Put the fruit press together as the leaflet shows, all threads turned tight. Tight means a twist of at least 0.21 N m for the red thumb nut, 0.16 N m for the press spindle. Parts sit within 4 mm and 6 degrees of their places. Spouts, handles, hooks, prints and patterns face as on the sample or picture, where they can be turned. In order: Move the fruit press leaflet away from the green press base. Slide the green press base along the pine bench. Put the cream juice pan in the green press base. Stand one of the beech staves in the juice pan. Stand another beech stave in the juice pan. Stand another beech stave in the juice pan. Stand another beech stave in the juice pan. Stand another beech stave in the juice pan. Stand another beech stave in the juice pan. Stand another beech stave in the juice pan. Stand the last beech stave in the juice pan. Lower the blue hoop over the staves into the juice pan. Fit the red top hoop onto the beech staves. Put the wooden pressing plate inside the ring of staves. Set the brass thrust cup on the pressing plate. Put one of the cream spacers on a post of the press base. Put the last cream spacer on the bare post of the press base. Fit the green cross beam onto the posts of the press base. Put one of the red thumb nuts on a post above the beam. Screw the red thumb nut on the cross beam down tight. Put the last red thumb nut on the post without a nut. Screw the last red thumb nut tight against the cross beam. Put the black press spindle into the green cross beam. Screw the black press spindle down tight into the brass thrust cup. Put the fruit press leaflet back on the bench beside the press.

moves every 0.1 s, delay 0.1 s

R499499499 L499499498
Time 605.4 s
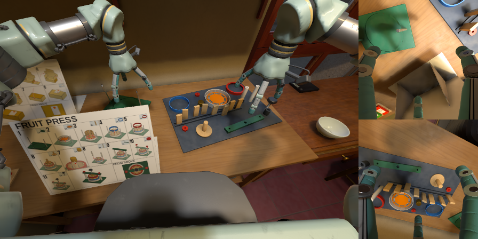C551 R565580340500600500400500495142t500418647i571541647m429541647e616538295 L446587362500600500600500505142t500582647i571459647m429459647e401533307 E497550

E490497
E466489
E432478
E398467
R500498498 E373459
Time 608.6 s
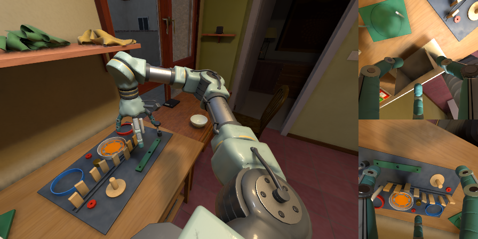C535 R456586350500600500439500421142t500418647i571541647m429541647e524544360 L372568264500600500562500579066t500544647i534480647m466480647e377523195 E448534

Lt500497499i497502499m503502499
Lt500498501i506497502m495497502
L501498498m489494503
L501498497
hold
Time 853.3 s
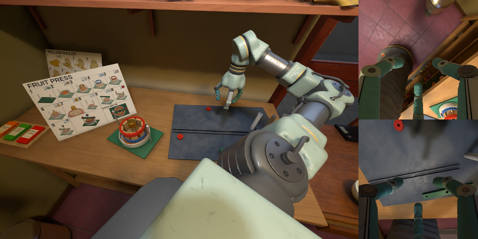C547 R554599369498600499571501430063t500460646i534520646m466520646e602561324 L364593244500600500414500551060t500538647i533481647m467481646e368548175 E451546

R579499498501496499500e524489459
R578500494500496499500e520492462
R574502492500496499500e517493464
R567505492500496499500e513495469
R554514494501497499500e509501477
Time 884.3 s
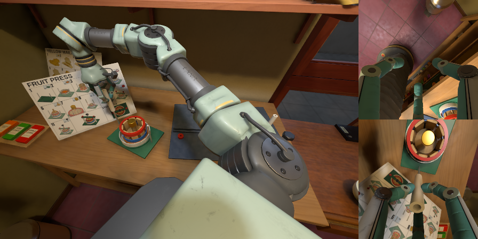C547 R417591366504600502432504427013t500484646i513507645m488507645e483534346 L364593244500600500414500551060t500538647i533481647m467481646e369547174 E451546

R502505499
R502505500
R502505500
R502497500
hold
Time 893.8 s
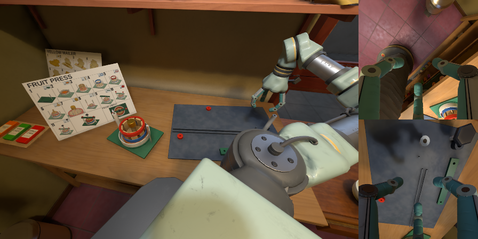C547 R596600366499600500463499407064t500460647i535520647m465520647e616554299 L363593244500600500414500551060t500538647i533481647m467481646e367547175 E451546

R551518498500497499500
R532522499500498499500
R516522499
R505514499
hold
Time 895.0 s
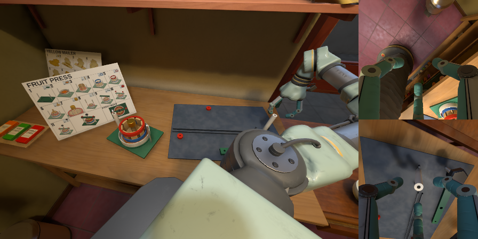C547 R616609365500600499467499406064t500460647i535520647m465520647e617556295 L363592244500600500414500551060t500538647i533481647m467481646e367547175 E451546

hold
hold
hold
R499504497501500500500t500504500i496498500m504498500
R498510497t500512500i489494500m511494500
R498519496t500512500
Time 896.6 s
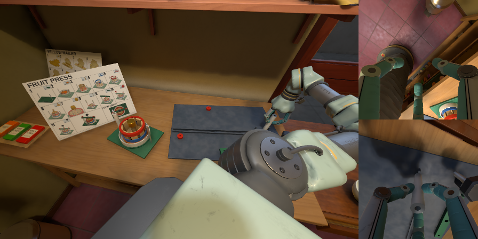C547 R615626365500600500467500406014t500484645i513508645m488508645e616567295 L363593244500600500414500551060t500538647i533481647m467481646e367547175 E451546

hold
Rm521485485
R500499498
hold
hold
hold
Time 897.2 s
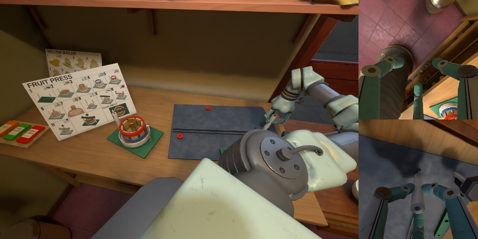C547 R615626365500600500467500406013t500485645i512508645m488508645e616567294 L363593244500600500414500551060t500538647i533481647m467481646e367547175 E451546

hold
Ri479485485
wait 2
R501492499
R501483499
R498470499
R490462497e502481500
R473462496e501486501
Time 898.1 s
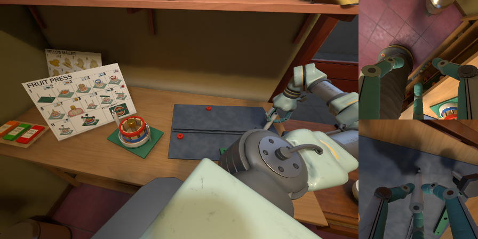C547 R615622365500600500467500406013t500484646i512508645m488507645e616564294 L363593244500600500414500551060t500538647i533481647m467481646e367547175 E451546

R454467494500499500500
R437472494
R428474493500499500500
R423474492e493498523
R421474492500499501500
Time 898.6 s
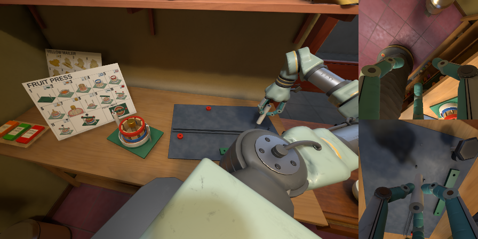C547 R596608363500600501468501405013t500484646i511508645m488507645e616559296 L363593244500600500414500551060t500538647i533481647m467481646e367547175 E451546

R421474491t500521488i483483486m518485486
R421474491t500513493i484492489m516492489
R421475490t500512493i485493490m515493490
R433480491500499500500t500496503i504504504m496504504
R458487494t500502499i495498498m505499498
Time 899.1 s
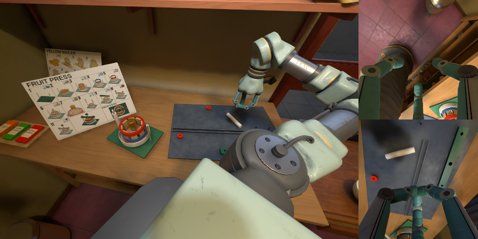C547 R563597360500600501468501405000t500492643i505502641m494502641e610557311 L364592244500600500414500551060t500538647i533481647m467481646e367546175 E451546

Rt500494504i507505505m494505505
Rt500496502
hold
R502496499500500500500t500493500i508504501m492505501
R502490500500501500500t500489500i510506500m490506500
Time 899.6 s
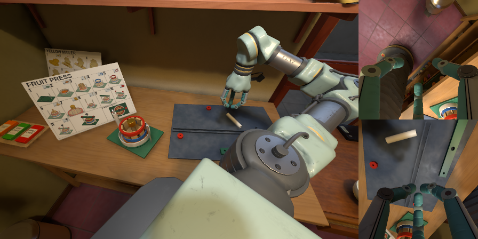C547 R552594359500600501469501405010t500486646i512507646m489506646e607556318 L364592244500600500414500551060t500538647i533481647m467481646e368546175 E451546

R507484502500502500500m491505500
R519484504500505500500e504488491
R531492508500508500500e509488484
R540507511500511500500e511495481
R544523515500513500500e511506482
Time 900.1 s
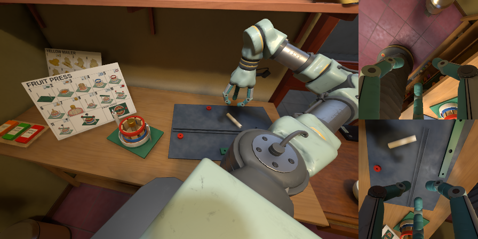C547 R557590360500600501465501406033t500476646i521512646m479512647e608553316 L364592244500600500414500551060t500538647i533481647m467481646e368546175 E451546

R548537520500514500500e509514483 Le500499501
R549549523500514500500e507519485
R544558520500513500500e504523490
R534563515500510500500e502528492
R519562507
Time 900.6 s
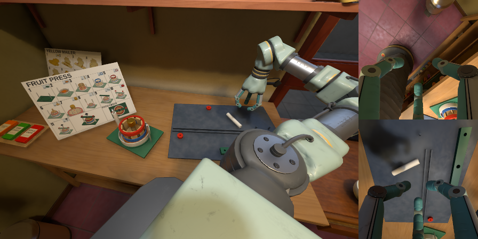C547 R576605369500600500447500415033t500475646i521513646m479512647e612557309 L364592244500600500414500551060t500538647i533481647m467481646e368546175 E451546

R507556501
R500542498
R498528498
R499514498
hold
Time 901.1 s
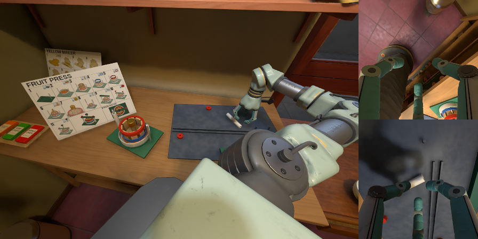C547 R581628371500600499443499418033t500475646i521513646m479512647e611567307 L363592244500600500414500551060t500538647i533481647m467481646e367546175 E451546

hold
R500498499
hold
R500499499
R500505499
R500511499501500500500e498509501
R500517499
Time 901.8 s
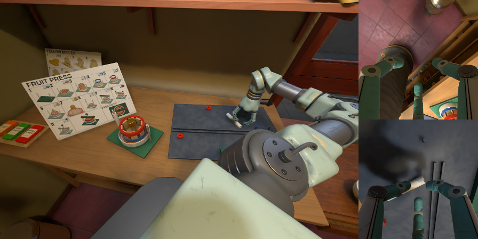C547 R581630371500600500443500418033t500475646i521513646m479512647e611568307 L364592244500600500414500551060t500538647i533481647m467481646e368546175 E451546

R500519499
R500519498
R500515498
R500509498
hold
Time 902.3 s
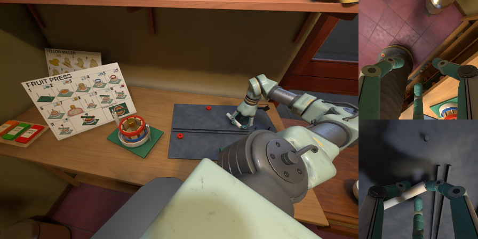C547 R581638371500600500443500418033t500475646i521513646m479512647e611572307 L364592244500600500414500551060t500538647i533481647m467481646e367546175 E451546

hold
hold
Rt500504500i496498500m505497500
hold
Rt500504500i496498500
Rt500504500i496497500m505497500
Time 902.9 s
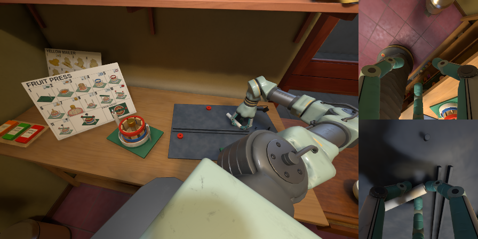C547 R581639371500600501443500418027t500478646i519511647m482511647e611572307 L364592244500600500414500551060t500538647i533481647m467481646e368546175 E451546

Rt500504500i496497500
Rt500502500i498499500m501500500
Rt500505497i492496496m508495495
Rt500513493i482490489m518489488
Rt500520489i474485482m526484481
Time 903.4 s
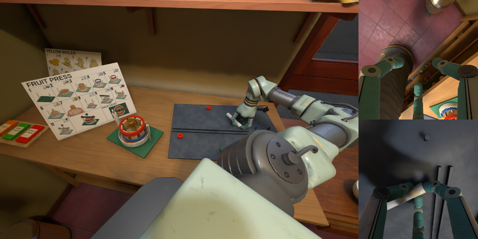C547 R581639371500600501443500418020t500481646i516509646m485509646e611572307 L364592244500600500414500551060t500538647i533481647m467481646e368546175 E451546

Ri476486484m525485483
Ri478488485m523485484
Rt500519490i485492490m520482485
Ri487494491m518480485
hold
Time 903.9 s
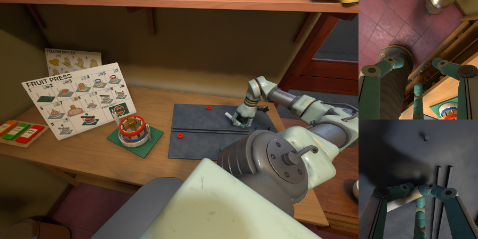C547 R581639371500600501443500418011t500483645i509504643m490511644e611572307 L364592244500600500414500551060t500538647i533481647m467481646e368546175 E451546

Rm517479485
Rm516478485
hold
Rt500519489i487495492m516477485e500491504
Ri488496493m515477485e501480506
Rt500514493i495500498m508479491e501473508
R500498499e500471509
Rt500515493i495501499m509478490e499475508
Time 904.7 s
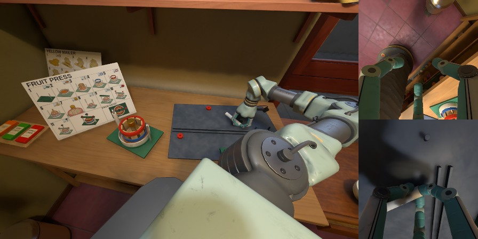C547 R581639371500600501443500418012t500483645i509504643m489510645e611567308 L364592244500600500414500551060t500538647i533481647m467481646e367546175 E451546

Ri495500498e498474509
Re497473510
R501499499e496474511
Re495474510 Le500499501
Rt500516491i497500498e493475512
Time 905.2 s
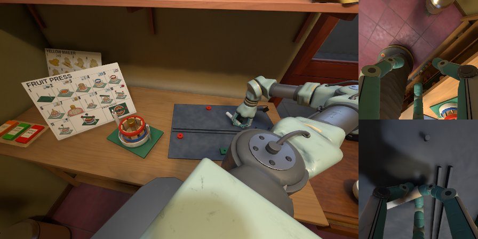C547 R581640371500600500443500418012t500482646i508505643m488509645e611556311 L364592244500600500414500551060t500538647i533481647m467481646e368546175 E451546

Re493476511
R500498499e492476511
Re491477512
Ri498500499m511479488e491478511
R500498499e491479510
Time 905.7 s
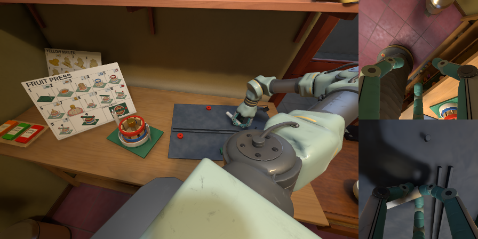C547 R581639371500600500443500418012t500482645i508505643m488509645e608545315 L364592244500600500414500551060t500538647i533481647m467481646e368546175 E451546

Re489479512
Re488481513
Re488481512
Rt499517491i499501500m512480488e487481512
R500498499e487483512
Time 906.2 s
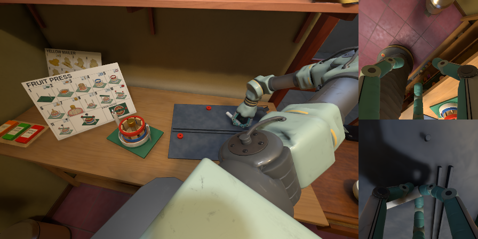C547 R581640371500600500443500418012t500482645i508505643m488509645e604537320 L364592244500600500414500551060t500538647i533481647m467481646e368546175 E451546

Re485482513
Re485484513
Re485486513
Re485486512
R500498499e484486512
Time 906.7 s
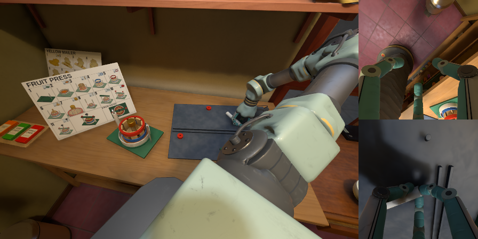C547 R581640371500600500443500418013t500482645i509506644m488509645e598529325 L364592244500600500414500551060t500538647i533481647m467481646e368546175 E451546

R500497499e484486511
R500491499t499517491i500501500m513480488e489487506
R500482499
R501470499501499500500
R500462498
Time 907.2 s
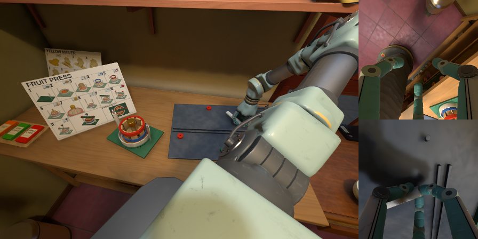C547 R581636371500600500443500418013t500482645i509506644m488509645e593523328 L364592244500600500414500551060t500538647i533481647m467481646e368546175 E451546

R499455498500501501500t499511495i503501501m507486493
R494454499498504503500t499511495
R487460501495509508500i495497497m507488494
R479470502492514513500
R476482503491517515500
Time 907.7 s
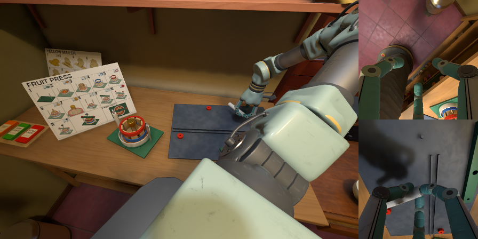C547 R578620371495600498439495421013t500482645i509505643m488510645e593513321 L364592244500600500414500551060t500538647i533481647m467481646e368546175 E451546

R475489503490517515500i499500499m507485493
R476493502489516514500t499514494i497498498m510483492
R476493502489516514500t499516492i494496496m512482490
R477492502488516513500t499516492
R477492502488516513500t499516492i494497497m511482490
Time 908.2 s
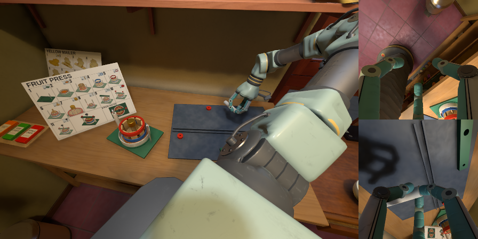C547 R567615372472595487425470441012t500482646i508504642m488509645e594518322 L364592244500600500414500551060t500538647i533481647m467481646e368546175 E451546

R477492502487515512500
R477493501487514512500
R477493501486514511500
R477493501486514511500t499517491i496498497m511481489
R477493502485513511500
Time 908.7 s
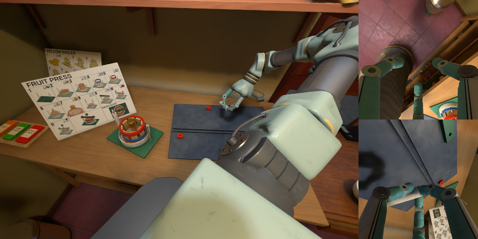C547 R557612373453585477422448466012t500482646i508504643m488509645e594524326 L364592244500600500414500551060t500538647i533481647m467481646e368546175 E451546

R477492502484513511500
R477493502483512511500
R477493501483512510500
R476493501483511510500
R476493501482511509500
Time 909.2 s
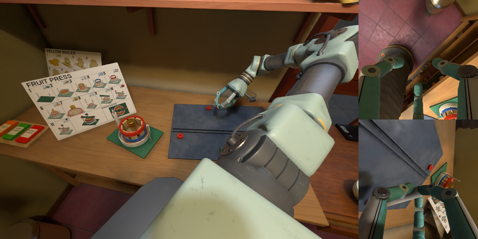C547 R546609374436570468428431495012t500482645i508504642m488509645e593532331 L364592244500600500414500551060t500538647i533481647m467481646e368546175 E451546

R477493501482510509500
R477494502481510509500
R477496502481509509500
R476497502481509509500
R476498501480508509500
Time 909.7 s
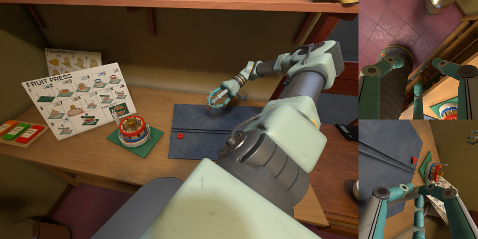C547 R536607375423551462438425525012t500482645i508504642m488509645e590540336 L364592244500600500414500551060t500538647i533481647m467481646e368546175 E451546

R476498501480507508500
R476499501479506508500
R476499501479506508500
R476500501479505508500
R476500501479504508500
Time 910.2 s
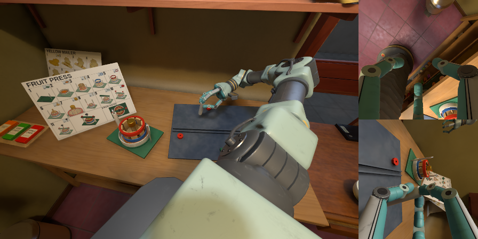C547 R525606376414529458451431553012t500482645i508504642m488509645e587552341 L364592244500600500414500551060t500538647i533481647m467481646e368546175 E451546

R476500501479503508500
R475500501479503508500
R475499500479502508500
R477501500481501507500
R486511500
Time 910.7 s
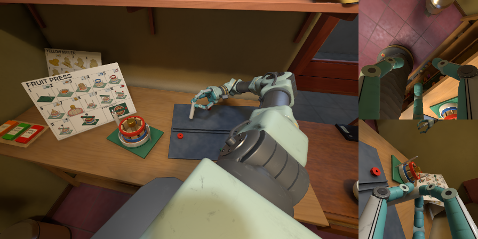C547 R515606377410505456461446574012t500482645i508504642m488509645e582565344 L364592244500600500414500551060t500538647i533481647m467481646e368546175 E451546

R495523499
R500527498500501500500
R501523498
R501513498
hold
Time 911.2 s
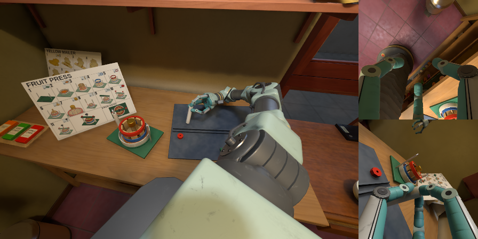C547 R513615378410500457462450578012t500482645i508504642m488509645e577575345 L364592244500600500414500551060t500538647i533481647m467481646e368546174 E451546

R500500498500500499500
Rt499517491i497497498m511482490
R500498499
hold
hold
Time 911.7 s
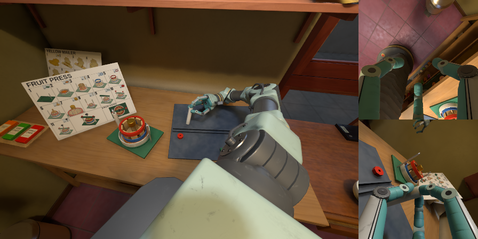C547 R513616378410501457462451578012t500482645i508504642m488509645e576576345 L364592244500600500414500551060t500538647i533481647m467481646e368546175 E451546

R500498498
R499499497501500499500
R498500496503500497500
R497500496504500496500
R496500495504500495500
R496500495503500495500
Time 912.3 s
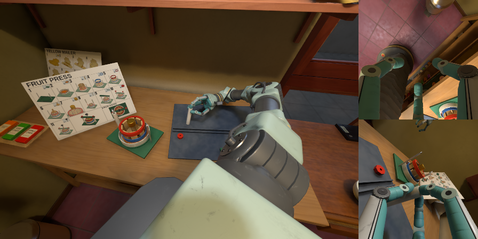C547 R512616377410505457460449577012t500482645i508504642m488509645e577574345 L364592244500600500414500551060t500538647i533481647m467481646e368546175 E451546

R496501495503500495500
R497502496503500496500
R498503497
R499504498
R500498499500500500500t499520488i493495495m514479487
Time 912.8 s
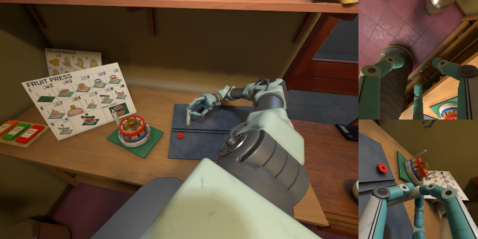C547 R510617376410511457458449575012t500482645i508505643m488509645e579571345 L364592244500600500414500551060t500538647i533481647m467481646e368546175 E451546

R500498499500500499500t499521488i491494494m515478486
Rt499520488
Rt499519490i492495495
hold
hold
R501499498501500500500t499516491i493496496m513480488
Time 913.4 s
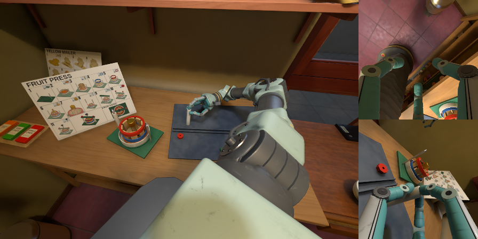C547 R510617376411512457457449575012t500483645i508505642m488509645e579571345 L364592244500600500414500551060t500538647i533481647m467481646e368546175 E451546

Rt500507497i497498499m506493496
Rt500499500i501500500m499500500
Rt500498500i502501500m498501500
Rt500497500i503502500m497501500
Rt500497500i504502500m496501500
Rt500489500i513507502m488505500
Rt500487501i516509503m486506501
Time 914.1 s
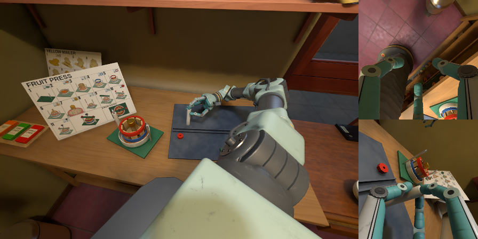C547 R511618376411512457457449575020t500478646i511507643m484512646e579571345 L364592244500600500414500551060t500538647i533481647m467481646e368546175 E451546

Rt500490501i515509503
Ri510506502
Rt500498500m497501500
R501497499t500499500
R504494501
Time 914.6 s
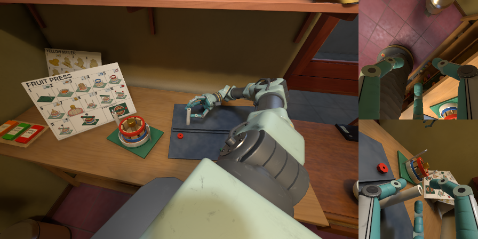C547 R510618376411512457457449575050t500466646i528516646m471517646e579571345 L364592244500600500414500551060t500538647i533481647m467481646e368546175 E451546

R509490503
R515485506
R517480507
R511471504498500503500
R502463500496500506500
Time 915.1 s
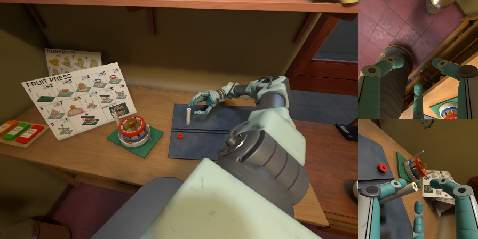C547 R515613378410512457457449575051t500466646i529517646m471517646e580569344 L364592244500600500414500551060t500538647i533481647m467481646e368546175 E451546

R492459496494500509500
R488462494494500508500
R497473494501499504500
R510485495511499498500
R521494496519499494500
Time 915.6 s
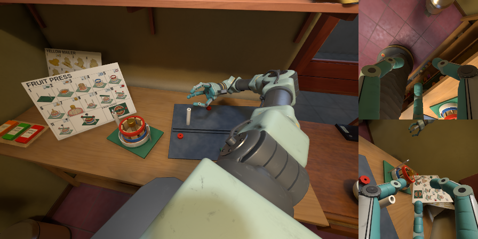C547 R513599377410502456461449577051t500466646i529517646m471517646e582563344 L364592244500600500414500551060t500538647i533481647m467481646e368546175 E451546

R525497496522498493500
R526497495523497492500
R526497495522496492500
R526497495522496492500
R525497496522495492500
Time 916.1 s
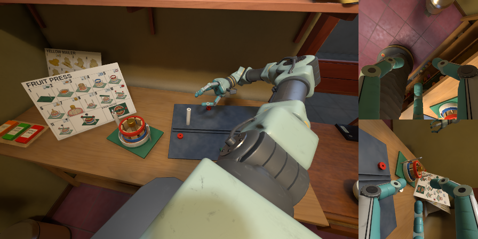C547 R524598376413525458453432556051t500466646i529517646m471517646e587551340 L364592244500600500414500551060t500538647i533481647m467481646e368546175 E451546

R523496496521495490500
R520496496520494488500
R517496496518495486500
R513496497517495484500
R509496497515496482500
